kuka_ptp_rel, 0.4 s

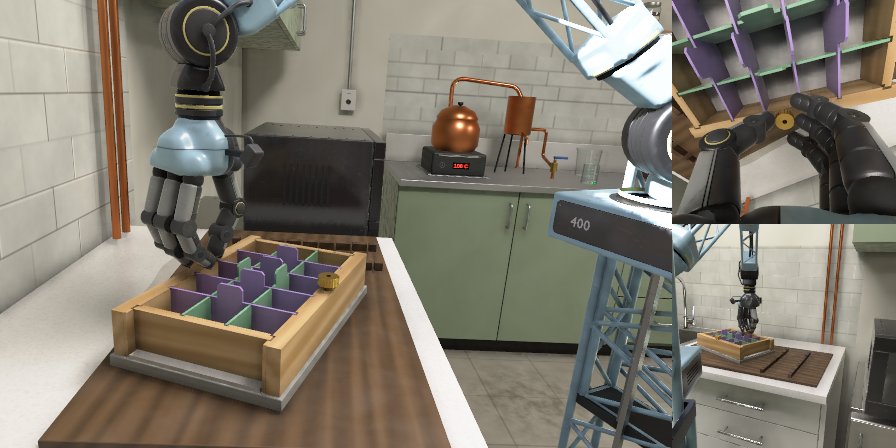R joints 38 42 32 93 153 -53 154, 749 -199 112, -1 -1 -100, 87 50 -1, 26, tips 0 -24 176, 30 16 176, 0 25 179, -30 16 176. Torso joints 562. Camera 865 461 331, -42 -87 -26, -90 42 6

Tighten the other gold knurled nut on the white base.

PTP_REL {A1 5.63, A2 2.93, A3 9.01, A4 -0.43, A5 -7.12, A6 -3.15, A7 -35.14}
GRIP(39.4)
SET_thumb({thumb_x 0.0, thumb_y -8.7, thumb_z 0.5})
SET_index({index_x 0.0, index_y 9.7, index_z 1.0})
SET_middle({middle_x 0.0, middle_y 5.1, middle_z -0.9})
SET_ring({ring_x 0.0, ring_y 10.3, ring_z 1.0})
